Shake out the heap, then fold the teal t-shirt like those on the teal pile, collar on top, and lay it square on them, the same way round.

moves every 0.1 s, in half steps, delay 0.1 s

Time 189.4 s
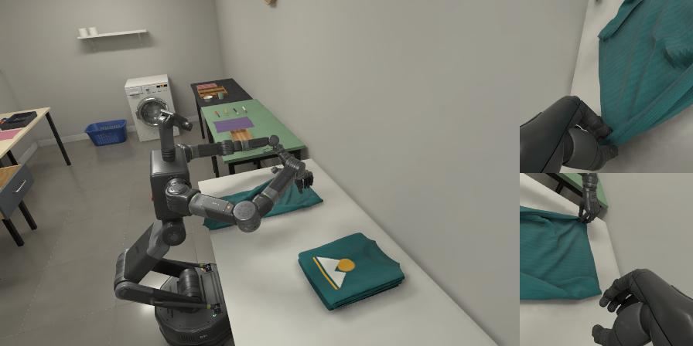C530 R536708564513599504529492595026t515526624i521567625m504568625r487568622l472570609e475684484 L528747677517597514434501575000t515463625i522449626m504449626r488453622l472451609e431697672

L503460482506500498500
L505460478506498498500
L505462475507498500500
L504464473
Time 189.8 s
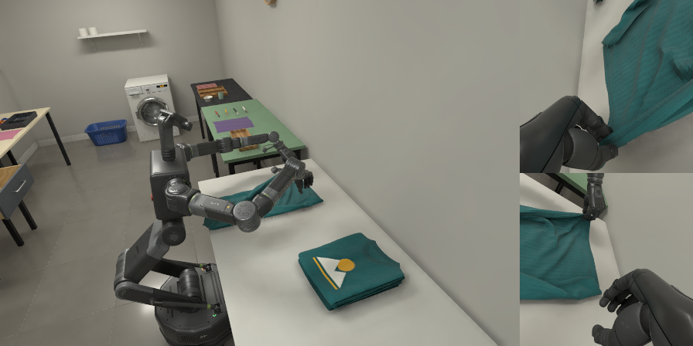C530 R536708564513599504529492595026t515526624i521567625m504568625r487568622l472570609e475684484 L529739674518597519434498575000t515463625i522449626m504449626r488453622l472451609e431694674

L507466470506498498500
L508470469506498498500
L509474466507498500500
L511474465507498500500
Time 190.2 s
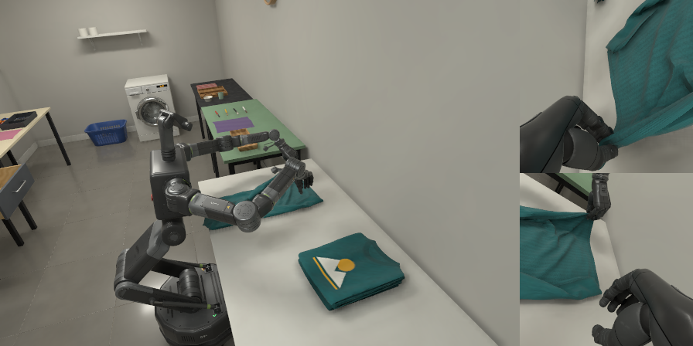C530 R536708564513599504529492595026t515526624i521567625m504568625r487568622l472570609e475684484 L531733668518596523433495574000t515463625i522449626m504449626r488453622l472451609e431691673

L511478462506498498500
L511482462506498498500
L512488459506498498500
L513494461507498500500
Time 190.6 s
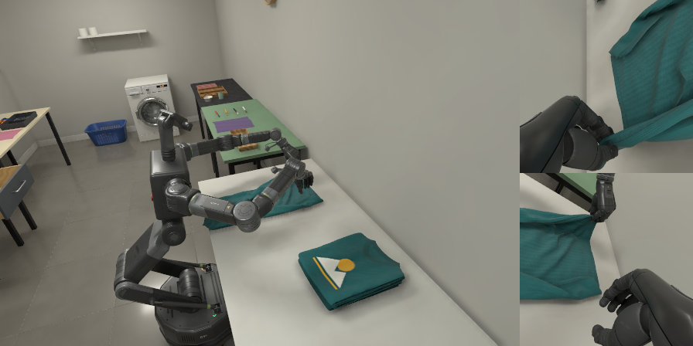C530 R536708564513599504529492595026t515526624i521567625m504568625r487568622l472570609e475684484 L534729661518594528432492573000t515463625i522449626m504449626r488453622l472451609e434688670

L513502461507498500500
L513508461506498501500
L511512462506498501500
L512514464506498501500
